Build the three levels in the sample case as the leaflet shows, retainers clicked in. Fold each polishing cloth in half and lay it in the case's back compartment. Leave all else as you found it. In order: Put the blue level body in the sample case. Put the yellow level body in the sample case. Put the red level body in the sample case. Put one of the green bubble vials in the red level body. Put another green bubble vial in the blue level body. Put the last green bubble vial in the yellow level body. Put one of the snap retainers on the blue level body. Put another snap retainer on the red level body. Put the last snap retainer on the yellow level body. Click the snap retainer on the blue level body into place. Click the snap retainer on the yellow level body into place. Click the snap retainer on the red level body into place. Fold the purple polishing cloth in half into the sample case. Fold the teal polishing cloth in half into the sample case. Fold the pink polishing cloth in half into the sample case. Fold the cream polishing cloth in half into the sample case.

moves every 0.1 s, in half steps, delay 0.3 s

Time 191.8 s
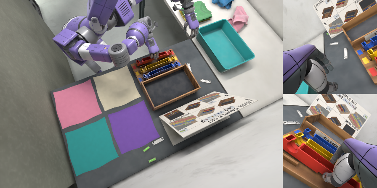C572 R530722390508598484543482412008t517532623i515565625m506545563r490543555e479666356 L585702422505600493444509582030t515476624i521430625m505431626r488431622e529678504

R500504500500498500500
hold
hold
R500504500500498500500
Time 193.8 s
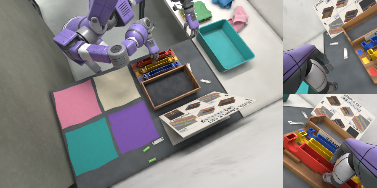C572 R530723390509598485549482415009t517531624i516564625m506545563r490543555e478666355 L585702422505600493444509582030t515476624i521430625m505431626r488431622e529678504

hold
R499504502
hold
hold
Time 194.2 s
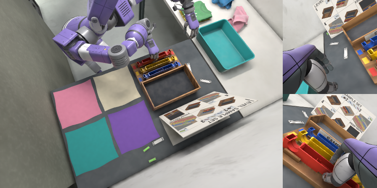C572 R530724390509598485549482415009t517531624i516564625m506545563r490543555e478666355 L585702422505600493444508582030t515476624i521430625m505431626r488431622e529678504

R500500500
hold
Rt498517494i503482494
Rt499506498i501494498
Rt500499500i500501500
Ri500501500
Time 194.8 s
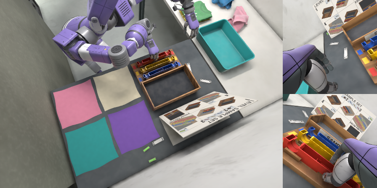C572 R530724390509598485549482415009t517531624i516564625m506545563r490543555e478667355 L585702422505600493444508582030t515476624i521430625m505431626r488431622e529678504

Rt500498500i500501500
Rt500498500i500502500
Rt499494500i500504500m500499502r500499502
Rt499494500i500505500m500499505r500499505
Rm500498507r500499506
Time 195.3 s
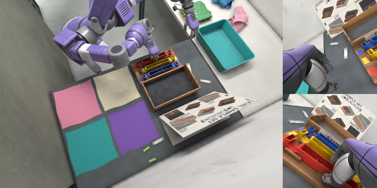C572 R530724390509598485550482415012t517529624i515567625m506545563r490543555e478667355 L585702422505600493444508582030t515476624i521430625m505431626r488431622e529678504

Rt499498500i500501500m500499507r500499505
Rm500500506r500499505
Rr500499504
R500498500r500499503
